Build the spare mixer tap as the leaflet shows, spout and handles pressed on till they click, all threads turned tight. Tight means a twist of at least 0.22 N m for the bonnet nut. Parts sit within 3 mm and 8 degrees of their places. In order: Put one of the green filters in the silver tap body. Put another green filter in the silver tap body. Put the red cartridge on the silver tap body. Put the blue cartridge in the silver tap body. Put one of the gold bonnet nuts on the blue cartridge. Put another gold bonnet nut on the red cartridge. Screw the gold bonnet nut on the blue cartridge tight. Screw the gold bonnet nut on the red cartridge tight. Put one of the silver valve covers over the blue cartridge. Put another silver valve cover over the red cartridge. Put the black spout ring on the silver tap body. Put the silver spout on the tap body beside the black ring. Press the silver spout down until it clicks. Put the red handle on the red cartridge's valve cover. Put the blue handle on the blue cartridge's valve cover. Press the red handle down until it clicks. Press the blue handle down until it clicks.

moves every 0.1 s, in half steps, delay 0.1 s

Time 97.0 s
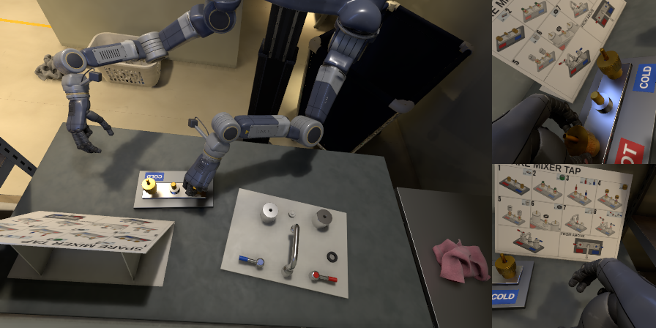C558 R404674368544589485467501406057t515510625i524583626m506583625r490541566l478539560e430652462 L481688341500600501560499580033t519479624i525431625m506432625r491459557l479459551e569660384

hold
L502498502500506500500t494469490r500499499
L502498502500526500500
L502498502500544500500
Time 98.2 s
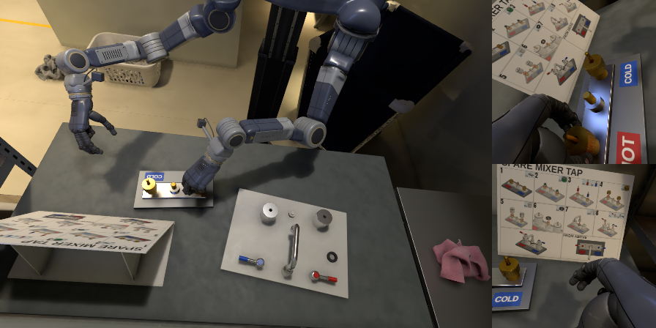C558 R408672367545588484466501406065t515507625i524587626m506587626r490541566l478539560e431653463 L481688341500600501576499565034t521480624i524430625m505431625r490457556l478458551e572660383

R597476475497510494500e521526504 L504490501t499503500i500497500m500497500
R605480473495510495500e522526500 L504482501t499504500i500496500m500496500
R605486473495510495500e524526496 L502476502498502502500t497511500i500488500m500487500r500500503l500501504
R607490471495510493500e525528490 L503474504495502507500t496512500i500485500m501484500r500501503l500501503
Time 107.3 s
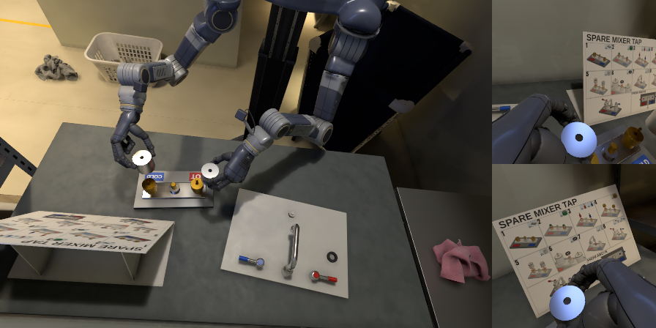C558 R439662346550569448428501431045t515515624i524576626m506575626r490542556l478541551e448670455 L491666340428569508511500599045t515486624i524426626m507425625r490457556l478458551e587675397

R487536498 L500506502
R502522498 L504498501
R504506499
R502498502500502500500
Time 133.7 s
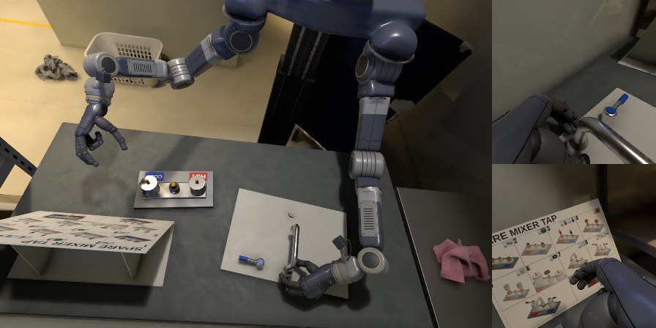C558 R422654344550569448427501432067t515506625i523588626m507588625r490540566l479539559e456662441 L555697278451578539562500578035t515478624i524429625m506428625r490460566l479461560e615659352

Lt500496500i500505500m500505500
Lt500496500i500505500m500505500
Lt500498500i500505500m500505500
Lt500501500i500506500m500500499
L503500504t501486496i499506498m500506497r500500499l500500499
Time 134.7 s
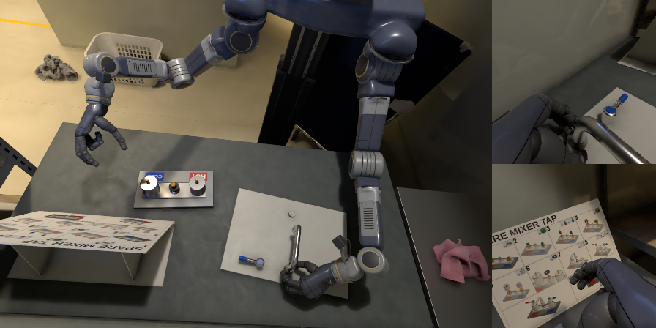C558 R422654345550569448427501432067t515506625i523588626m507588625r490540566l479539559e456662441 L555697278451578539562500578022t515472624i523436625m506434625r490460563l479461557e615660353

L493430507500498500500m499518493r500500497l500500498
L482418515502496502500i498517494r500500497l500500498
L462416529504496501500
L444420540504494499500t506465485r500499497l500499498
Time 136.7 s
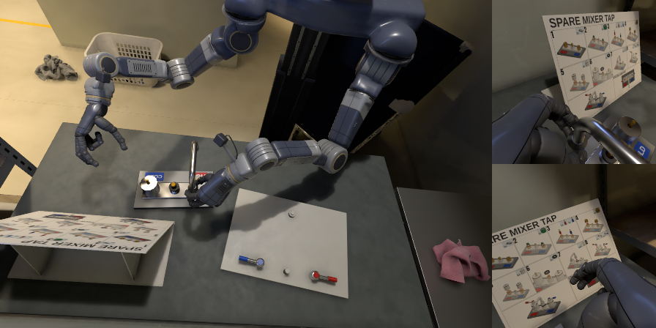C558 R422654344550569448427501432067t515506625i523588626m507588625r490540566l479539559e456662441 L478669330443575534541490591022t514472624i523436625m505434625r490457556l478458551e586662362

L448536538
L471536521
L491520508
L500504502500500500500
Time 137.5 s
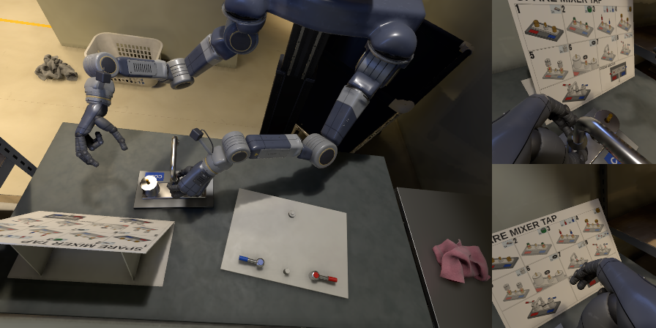C558 R422654344550569448427501431067t515506625i523588626m507588625r490540566l479539559e456662441 L465678339442574533538489592022t515472624i523436625m505434625r490457556l478458551e578661365

L492504510497504494500
L493502507
L497506505498502498500
L502510502
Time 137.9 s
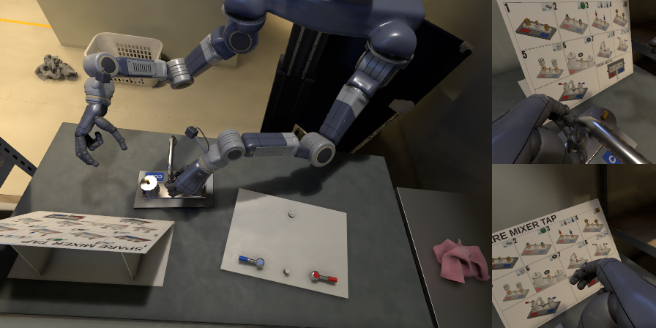C558 R422654344550569448427501432067t515506625i523588626m507588625r490540566l479539559e456662441 L462680340445577532539490592022t515472624i523436625m505434625r490457556l478458551e576660365

L504514501
L504516501
L502516502
L503516504
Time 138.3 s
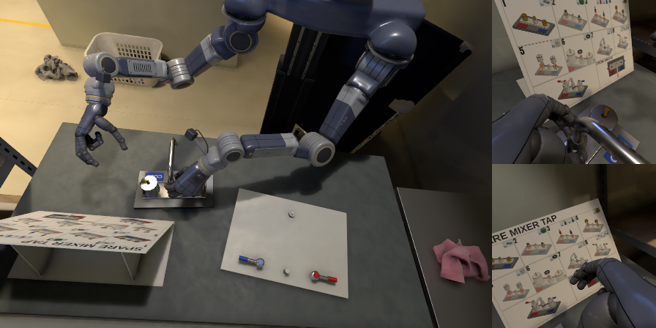C558 R422654344550569448427501432067t515506625i523588626m507588625r490540566l479539559e456662441 L462683340445577532539491591022t515472624i523436625m505434625r490457556l478458551e576661366

L503508504
hold
hold
L504504501502502500500t504466486i498518493
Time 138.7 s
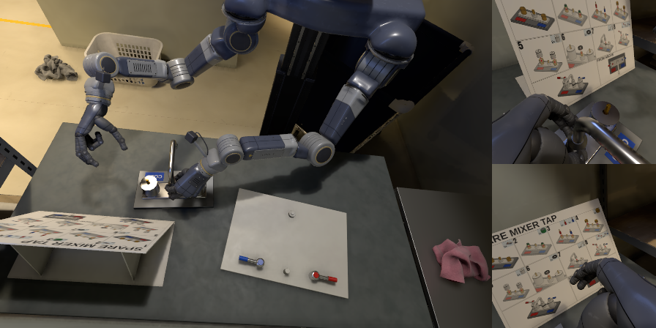C558 R422654344550569448427501431067t515506625i523588626m507588625r490540566l479539559e456662441 L462685340445577532539491591022t515472624i523436625m505434625r490457556l478458551e577661367

L504510501502504500500
L505514503500504500500
L507518503500504498500
L507524503502506498500
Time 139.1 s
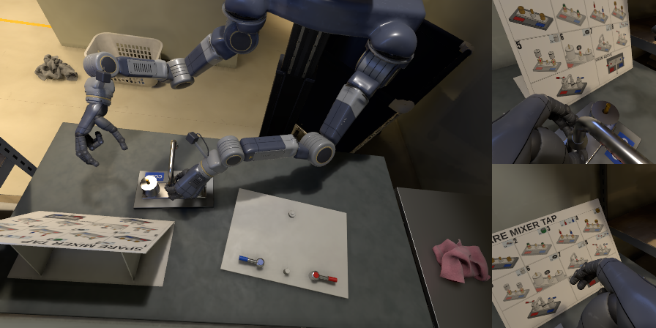C558 R422654345550569448427501431067t515506625i523588626m507588625r490540566l479539559e456662441 L462686340445577533542491591022t515472624i524437625m505434625r490457556l478458551e577661367

L505526503
L507526505
L507526505501502496500
hold
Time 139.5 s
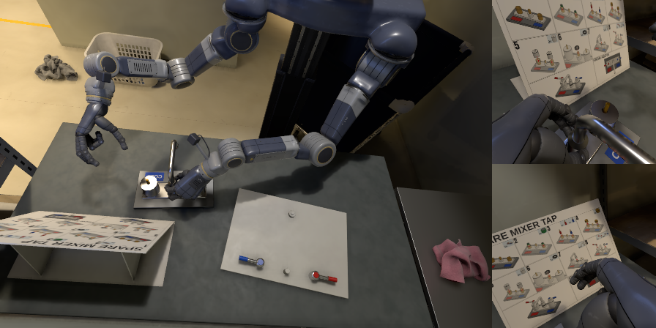C558 R422654345550569448427501431067t515506625i523588626m507588625r490540566l479539559e456662441 L462686340445576534544492589022t517472624i525437625m505435624r490457556l478458551e577661366

hold
L507530505t503459480i496519492m500519491
L507534505503498493500t505451472i495524489m500524488
L507536507503500493500t505450470i495525488m500525487
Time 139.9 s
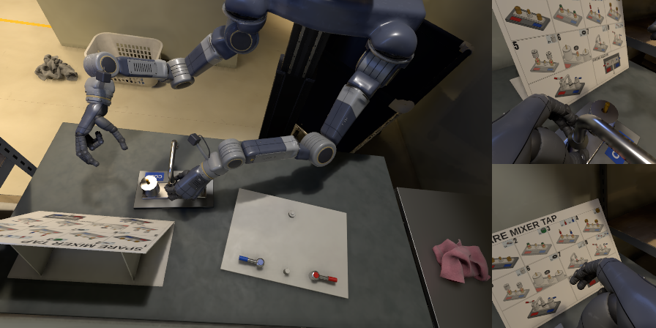C558 R422654345550569448427501431067t515506625i523588626m507588625r490540566l479539559e456662441 L462686340445576534545493589021t517472624i524437625m505435624r490457556l478458551e577661366

L509540506i498526488m500525488
L511540506503502493500i500527488
Li495524489m502524489
L509534506505500493500t502452471i496525489
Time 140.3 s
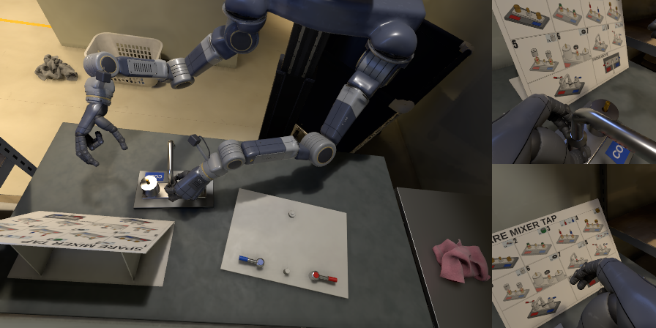C558 R422654345550569448427501432067t515506625i523588626m507588625r490540566l479539559e456662441 L462687340445576534545493589019t521471623i524437625m504436623r490457556l478458551e578662367

hold
Lt499461481i502523491m500519492
L505518505t498485496i501507498m499507498
L503504504t499500500i500499500m499499500
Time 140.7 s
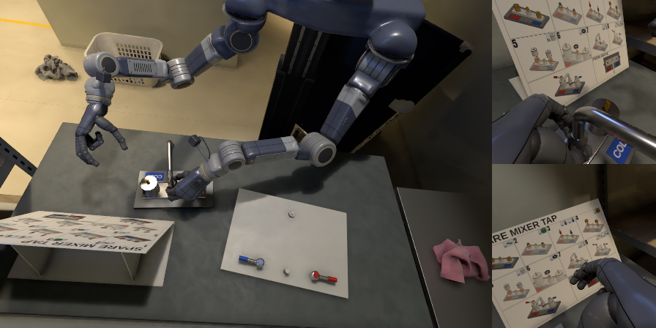C558 R422654345550569448427501431067t515506625i523588626m507588625r490540566l479539559e456662441 L462687340445576534545493589020t524471623i520436625m506436623r490457556l478458551e578662366

L503492504t499501500i499498500m499498500
L505482503t499502499i499497500m499496500
L505472503t500502499i499496500m500496501
L504468501t497508500i501491500m500491501r500502504l500501504
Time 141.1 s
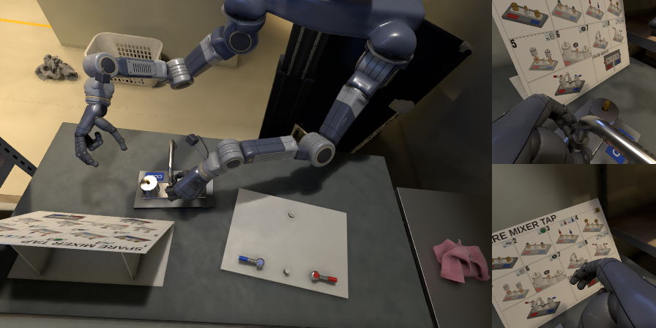C558 R422654344550569448427501432067t515506625i523588626m507588625r490540566l479539559e456662441 L462686340447577535545490589027t522475624i520433625m505433624r490457556l478458551e577661366

L504470501t494508500i502493500m501492501r500501503l500501503
L504476501t494505501i503496500m501496501r500502507l501502506
L502486502r500501504l500501503
Lt498498500i502500500r500500504
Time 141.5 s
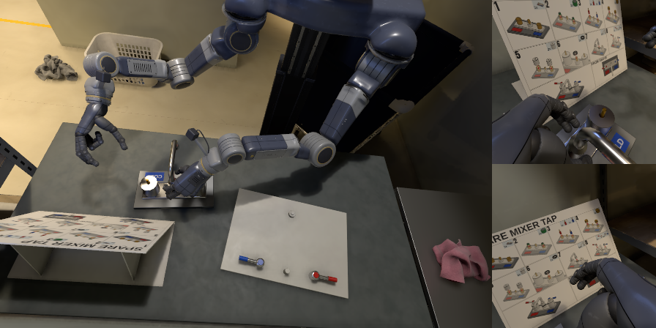C558 R422654345550569448427501432067t515506625i523588626m507588625r490540566l479539559e456662441 L463680340447577535545490589043t517482624i522426625m505425625r490458560l478460554e576659365

Lr500500502l500500502
Lt499499500r500500502
Lt499496500i500504500m501504500r500501503l501500503
Lm501505500
Lt500496500i500504500m500505500
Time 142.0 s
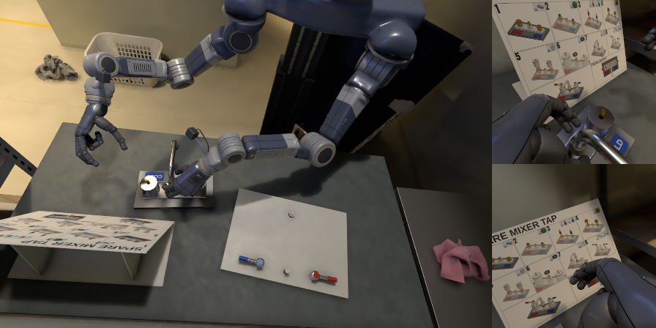C558 R422654344550569448427501432067t515506625i523588626m507588625r490540566l479539559e456662441 L463680340447577535545490589039t515480624i524426625m506426625r490459565l478461558e576659365

Lt500496500i500504500m500505500
Lt500496500i500504500m500505500
Lt500496500i500504500m500505500
Lt500496500i500504500m500505500
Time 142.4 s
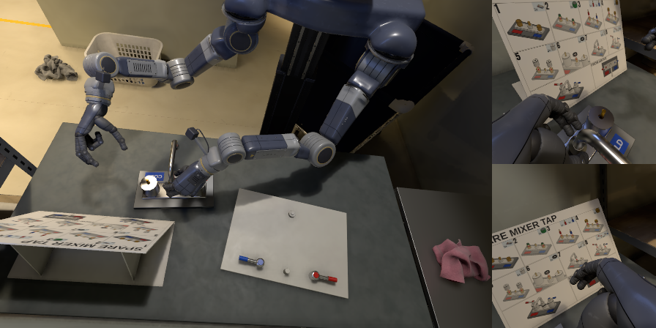C558 R422654344550569448427501432067t515506625i523588626m507588625r490540566l479539559e456662441 L463680340447577535545490589028t515475624i524432625m506433625r490460566l479461559e576659365

Lt500496500i500504500m500505500
Lt500496500i500504500m500499500
Lt500501500i500504500m500499500
Lt500501500i500504500
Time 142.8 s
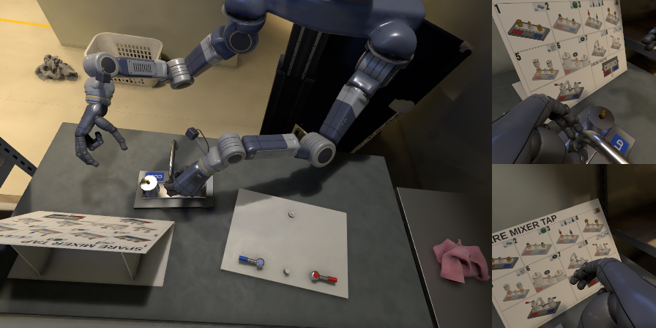C558 R422654344550569448427501431067t515506625i523588626m507588625r490540566l479539559e456662441 L463680340447577535545490589021t515472624i524437625m507436626r490460566l479461559e576659365

Li500505500
Li500505500
Li500505500
Li500505500
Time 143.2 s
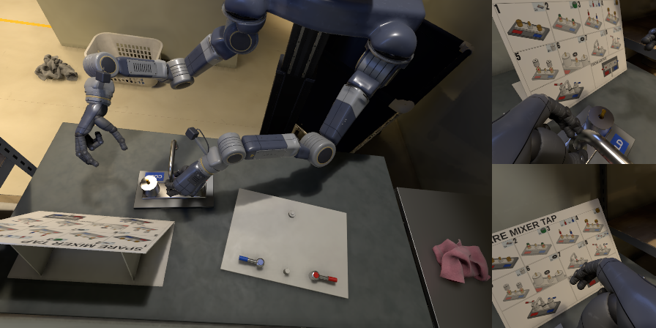C558 R422654344550569448427501432067t515506625i523588626m507588625r490540566l479539559e456662441 L463680340447577535545490589019t515473624i524442625m507435626r490460566l479461559e576659365

Lt500497499i500501499m500502499
Lt501491498i499503498m500504498r500500498l500500499
Lr500500497l500500497
Lt501491498i499504499m499504499
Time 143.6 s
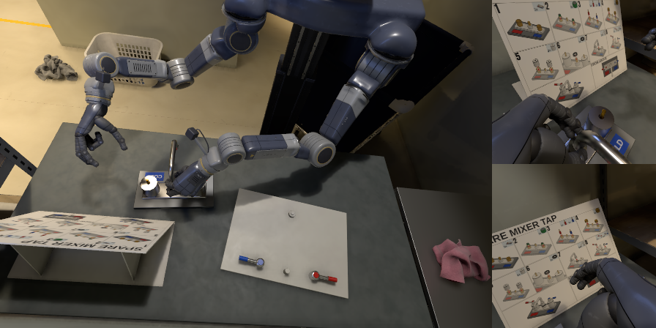C558 R422654344550569448427501432067t515506625i523588626m507588625r490540566l479539559e456662441 L463680340447577535545490589016t515471624i524444625m507436625r490460565l479461559e576659365

Lt501490498i499505499m499505499r500500497
Lt501489497i499506498m499506498r500500497l501499498
Li499507498m500507498l501499498
Lt501488496r500500497l501499498
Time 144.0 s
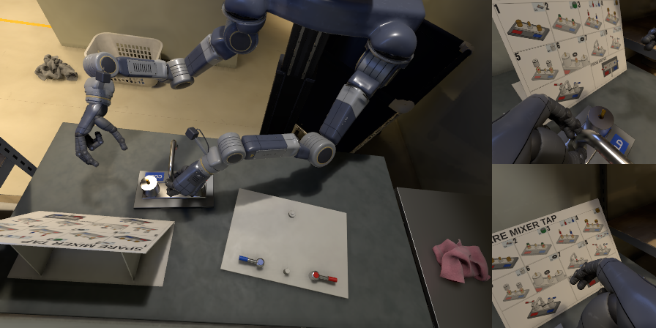C558 R422654344550569448427501432067t515506625i523588626m507588625r490540566l479539559e456662441 L462680340447577535545490589015t515470624i524444625m506436625r490460562l479460556e576659365

Lt502486496i498508497m500508497r500500497l500500498
Lt501489498i498506498m500506498l500500498
Lr500499497l500500498
Lt502489497l500499498
L502498502500498500500
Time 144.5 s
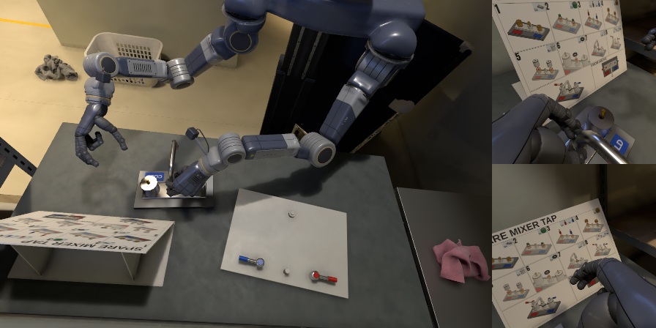C558 R422654344550569448427501432067t515506625i523588626m507588625r490540566l479539559e456662441 L463680340447577535545490589015t514470624i523444625m507436625r490459558l479459553e576659365

hold
Lr499499499l500499499
hold
hold
L504504501500502500500
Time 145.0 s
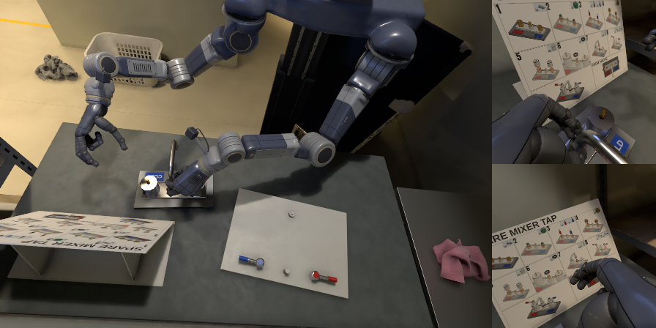C558 R422654344550569448427501432067t515506625i523588626m507588625r490540566l479539559e456662441 L462680340447577535544490589015t515470624i523444626m507436625r490458556l478458551e576659365

L504508501500504500500
L504512501500504500500t501488497m499507498r500499500
L505516503500504500500t501487496i499507497m499507497
L505518503502504498500t501485496i499508497m499508497e505498495
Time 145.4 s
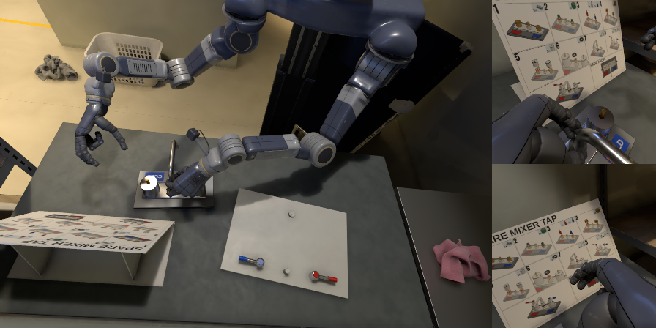C558 R422654345550569448427501431067t515506625i523588626m507588625r490540566l479539559e456662441 L463680340447577536547491588015t515470624i523444626m507437625r490458556l478458551e576659365

L505522505502504498500
L507524505502504498500t500485495
L507528505501504496500i498508497
L505532505501506496500
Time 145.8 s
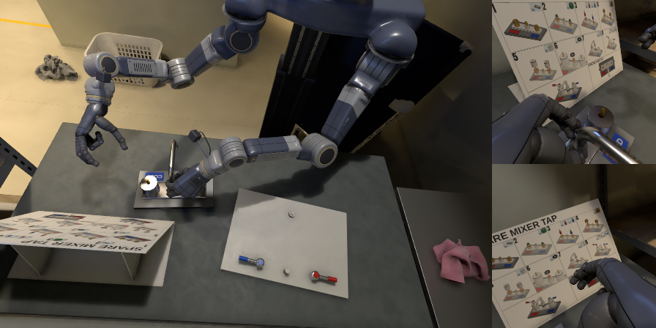C558 R422654345550569448427501431067t515506625i523588626m507588625r490540566l479539559e456662441 L463681339447576537549492587014t516469624i524444625m506436625r490457556l478458551e577659364

L505530507
L507528507t500484496
hold
hold
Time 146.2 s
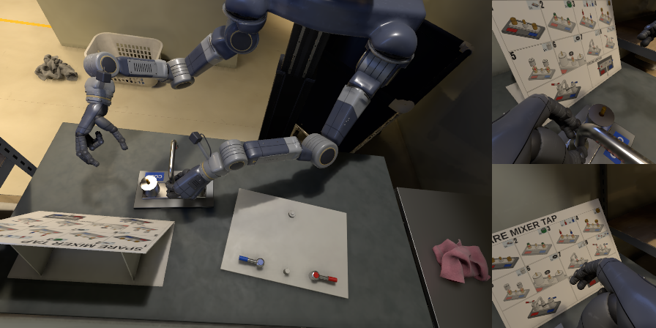C558 R422654345550569448427501431067t515506625i523588626m507588625r490540566l479539559e456662441 L463682339447576538551493586014t517469624i524443626m506436624r490457556l478458551e578659364

L506532509503504493500
L506536509
L508538509501504494500
L508542509501504494500
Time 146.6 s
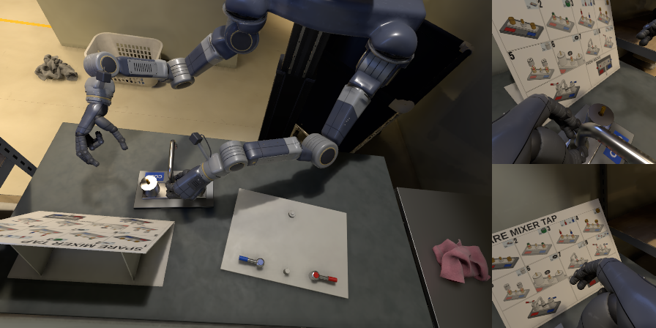C558 R422654345550569448427500431067t515506625i523588626m507588625r490540566l479539559e456662441 L463682339448576539552493585014t518468624i525443626m507436624r490457556l478458551e577659364

L508542509503504493500
hold
hold
hold
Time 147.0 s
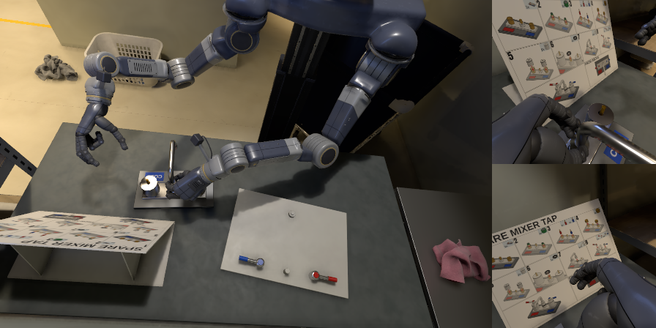C558 R422654345550569448427500431067t515506625i523588626m507588625r490540566l479539559e456662441 L463682339448576540554493584014t518468624i525443626m507436624r490457556l478458551e578659364

L505520507
L503502504
L502498502
L504494501
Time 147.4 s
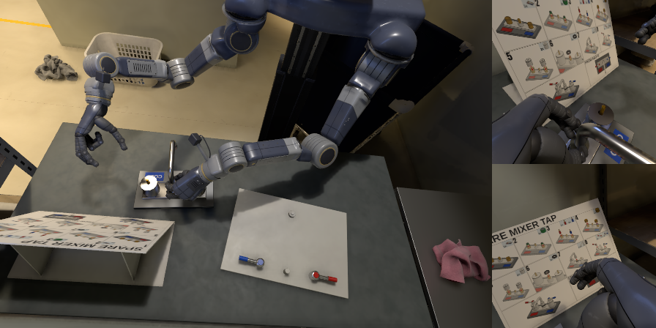C558 R422654344550569448427501432067t515506625i523588626m507588625r490540566l479539559e456662441 L463682339450577540554491584014t517469624i524443626m506437625r490457556l478458551e577659363

L505494503t500484495
hold
hold
R525490492500498502500t500504500i500497500m500496500 Lt501488497i498507498m500506498
R549482477503496504500t500512500i500489500m500488500 Lt500496499i499502499m500502499
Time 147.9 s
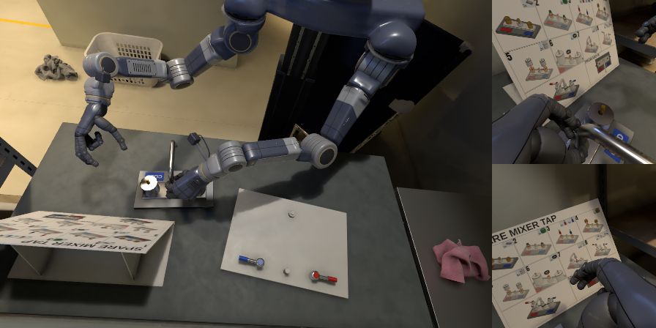C558 R422654344550569448427501432067t515506625i523588626m507588625r490540566l479539559e456662441 L463682339451577540554490584014t517468624i524443626m506436625r490457556l478458551e577658363

R571476465503496506500i500489500m500488500 Lt500501500i500499500m500499500
R584476457503494506500t499510500i500489500m500490500 L506492501t500502500i500498500m500498500
R591480453505492505500t500504500i500499500m500498500r500500499e491492473 L515478493t500504500i500497500m500497500
R591484453505494505500t499500500i500497500m500498500r500501500e489488470 L528468485t500505500i500497500m500496500
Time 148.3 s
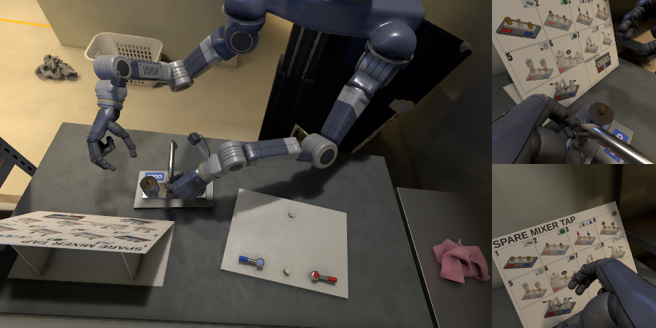C558 R435650337549572451430500429044t515517625i523577626m507576625r490540566l479539559e456662437 L463681339451577541554490584017t516470624i524440626m506435625r490457556l478458551e577658363

R591488453503494506500t500501500i500497500m500498500r500500499e492492465 L541460477t499511500i500485499m500489500r500501502l501502502
R593494453503492506500t500508499i500493499m499494499r500500498l500500498e495492458 L552460473t499508500i500487499m500493500r500502506l500501503
R593496451503492506500t500504500i500498500m500498500r500499500l500500501e496490452 L569474463498500498500m500496500r500501504l500501504
R593498451503494506500t500501500i500501500m500501500r500500501l500500501e495486448 L582494457495500497500r500501503l500501503
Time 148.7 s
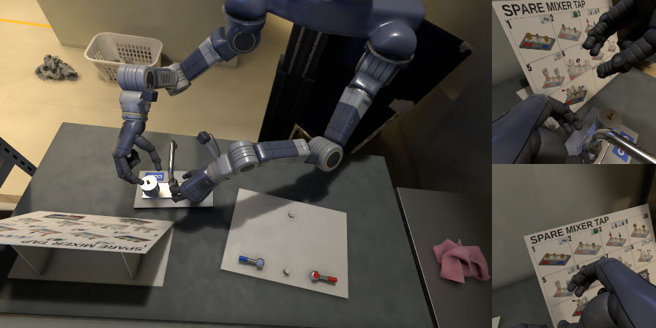C558 R455648326549576456433499425038t515520624i523573625m506573625r490540565l479539559e454659430 L471673334451577540554491584036t516479625i524429626m506426625r490458558l478459553e582658360

R593498453505494505500t500497500 L590504456495498497500r500500502l501503504
R593496453503494506500 L592506455495498497500l501502503
R591498453503494506500 L591508453495500497500i500501500r500500502l501501503
R591498453503494508500e506474430 L591508451495500497500r500500502
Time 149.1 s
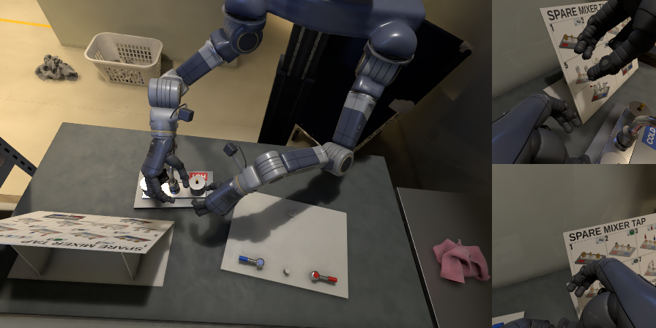C558 R475648315547579461437499422038t515521624i523573625m506574625r490540566l479539560e453656417 L490673323452580537552492585040t515480624i524426625m506426625r490459562l479462557e593663359

R593498453505492507500e509470427 L591510451497498496500r500500502e551510499
R591500453505494505500e517470426 L591510453497498496500r500500502l500500501
R591508453503494506500e526476430 L591508453495500497500
R589516454503494506500e533482435 L591508453495500497500
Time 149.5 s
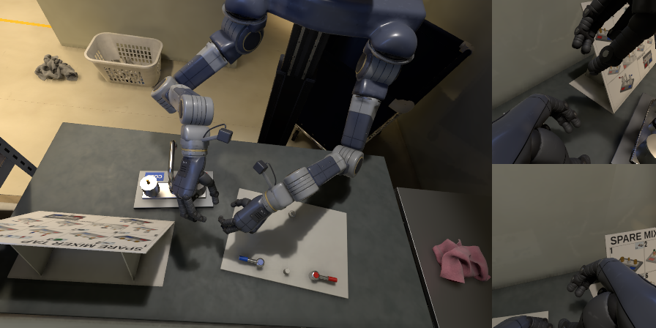C558 R495648304545583466441499419038t515520624i523574625m506574625r490540566l479539560e456650401 L510675312453582534551494586039t515480624i524427625m506426625r490459565l479461559e604666360

R584534459503494506500e537492445 L591508453495498497500r500501501
R577550462503494506500e539500457 L591508453495498497500
R565566466503492506500e537508469 L589510454495498495500
R556576472503494506500 L589510454495498497500
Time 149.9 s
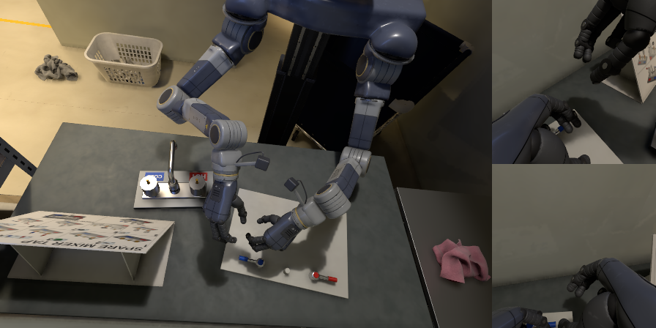C558 R513655294543585471445499416038t515520624i523574625m506574625r490540566l479539560e463648389 L530678301455584531550495586039t515480624i524427625m506426625r490460566l479461559e613668361

R547584477503494506500 L589510454495500497500
R543588480503494506500 L589508454495500497500
R537586481503494506500e531516490 L589506454495498497500
R534578484503494504500e527510491 L589508454495498497500
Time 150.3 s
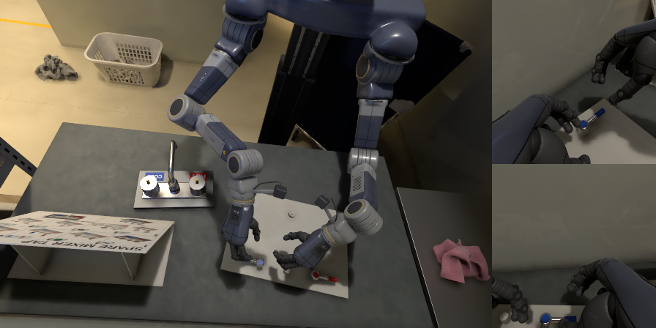C558 R524674288541588476450500414038t515520624i523574625m506574625r490540566l479539560e471652385 L550680290457586527550497587039t515480624i524427625m506426625r490460566l479461559e619667361

R525562490e523512494 L589510454495498497500
R515546495e518512497 L589510454495498495500
R506522499 L584512457495498495500
R500504502 L574518460495498497500
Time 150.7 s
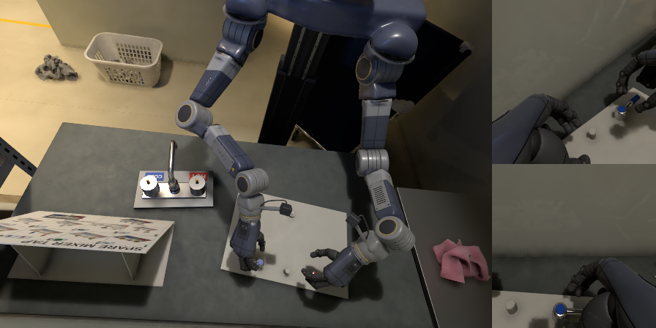C558 R530689285540589479452500412038t515520624i523574625m506574625r490540566l479539560e476655384 L570683279459588524548499587039t515480624i524427625m506426625r490460566l479461559e625664359

L543528478
L513534496
L499524504
hold
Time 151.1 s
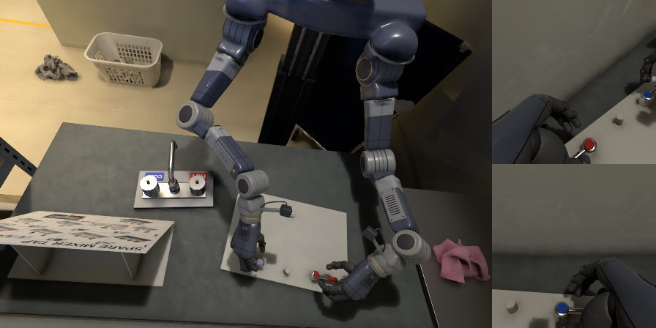C558 R530689285540589478452500412038t515520624i523574625m506574625r490540566l479539560e476655384 L580689273460589522548500588039t515480624i524427625m506426625r490460566l479461559e628663358

hold
L498498502
hold
hold
R496500503 L498498502
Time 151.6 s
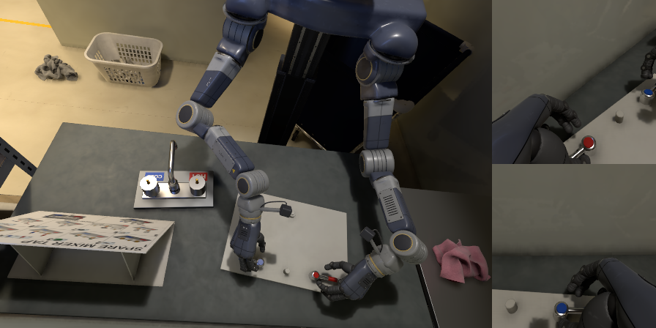C558 R530689285540589478452500412038t515520624i523574625m506574625r490540566l479539560e476655384 L580690273460589522548500588039t515480624i524427625m506426625r490460566l479461559e627663358

L496498503
hold
R498498502
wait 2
R508516497 L489514508
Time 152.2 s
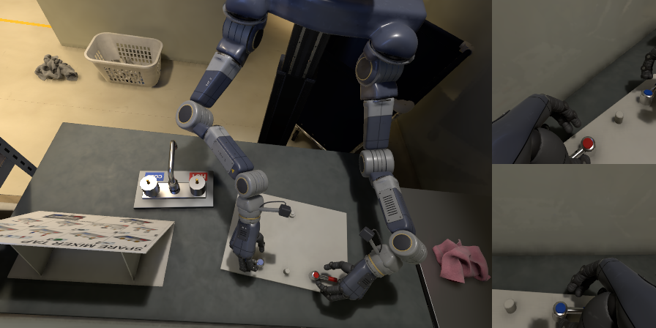C558 R530689285540589478452500412038t515520624i523574625m506574625r490540566l479539560e476655384 L580690273460589522548500588039t515480624i524427625m506426625r490460566l479461559e627663358

R515532493 L482530511
R515536495 L481536509
R508530497500502502500 L489530506498500498500
R504516499 L495516505
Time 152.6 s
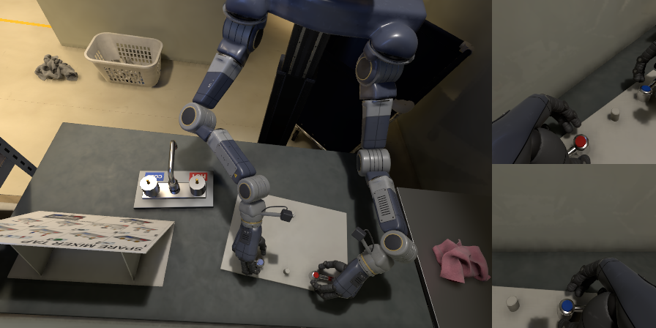C558 R532695284540589478452500412038t515520624i523574625m506574625r490540566l479539560e479656384 L577695274460589522548500588039t515480624i524427625m506426625r490460566l479461559e626665360

hold
R499498504
hold
Rt500504500i500496500m500496500 Lt500496500i500503500m500504500
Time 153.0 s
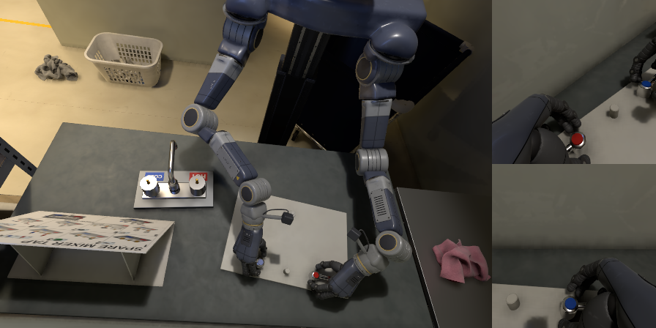C558 R533697284539589478451500413038t515520624i523574625m506574625r490540566l479539560e480657384 L576697275460589521548500588039t515480624i524427625m506426625r490460566l479461559e625666361

Rt500505500i500495500m500495500 Lt500495500i500504500m500505500
Ri500495500 Lt500495500i500504500m500505500
Rt500504500i500495500m500495500 Lt499495500i500504500m500505500
Rt500504500i500495500m500495500 Lt499496500i500504500m500505500
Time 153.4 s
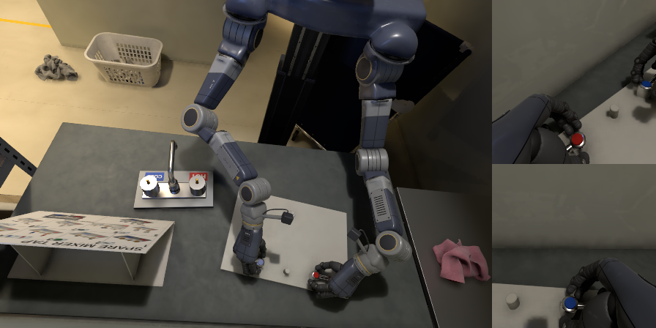C558 R533697284539589478451500413030t515524624i523569625m506570625r490540566l479539560e480657384 L576697275460589521548500588031t516476624i524430625m506430625r490460566l479461559e625666361

Ri500495500m500495500 Lt500496500i500504500m500505500
Rt500504500i500495500m500495500 Lt500495500i500504500m500505500
Rt500504500i500494500m500495500 Lt500495500i500504500m500505500
Rt500499500i500499500m500495500 Lt500501500i500504501m500500499
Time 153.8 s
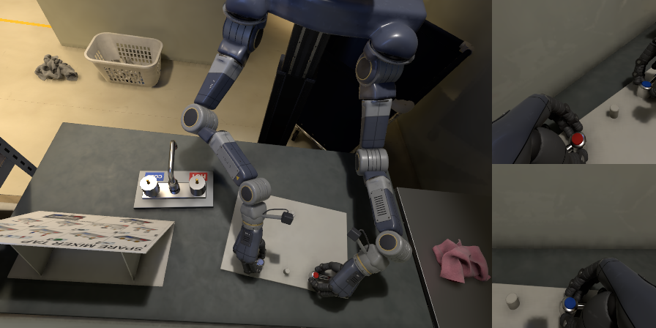C558 R533697284539589478451500413022t515527624i524564626m506564625r490540566l479539560e480657384 L576697275460589521548500588022t515472625i524435625m506435626r490460566l479461559e625666361

Rt500505499i500497499m500498499r500500499 Lt500498499i499500500m500502499
R500500502t501513497i499494498m500496498r500500497l500500498 Lt501490497i499503499m500505498r500500499l500499500
Rt502521494i499490497m499493496l501500497 Lt501482495i499505498m500508498r500500497l501499498
R500494502t502521493i498490496m499492496r500500497 L498496502i499506498
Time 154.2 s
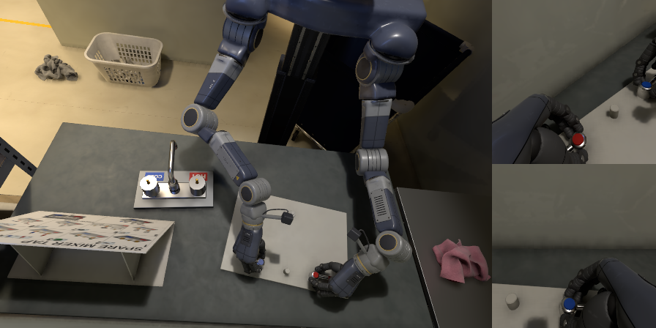C558 R533697284539589478451500413019t515528624i524562626m507562625r490540566l479539560e480657384 L576697275460589521548500588021t515472625i524436626m506437625r490460566l479461559e625666361

R498476502t502521493i498488496m499490496r500500497l501501497 L498476502t501485496m500507497r500500497l501500497
R498452502r500500497e488480490 L497454505m500508497r500500497
R491430508r500500497l500500498 L484440513i499506498l500500498
R482418513500498500500r500500497l500500498 L468440526500498500500t501484496i499507498r500500497l500500498
